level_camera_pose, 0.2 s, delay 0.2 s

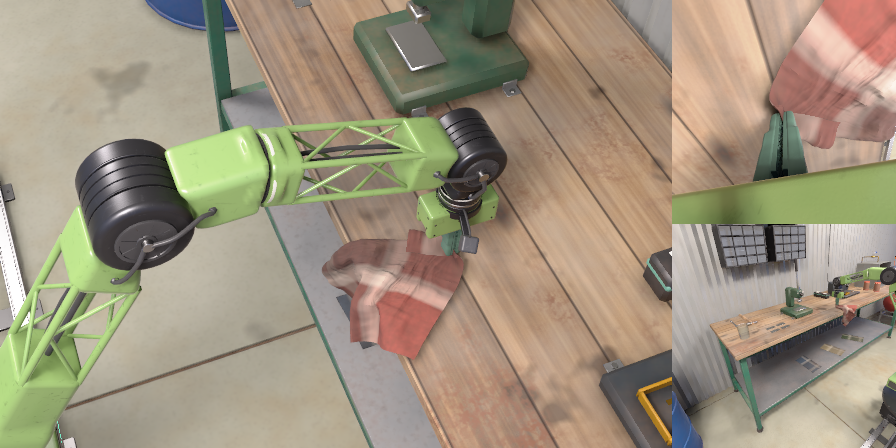R 181 1270 899, 0 100 0, -93 0 -36, 2. Base. Camera 2168, 0 80 60, 100 0 0
R545818475500600500407500464002 B500500500

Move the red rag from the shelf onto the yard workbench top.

R563818482500600500407500464000
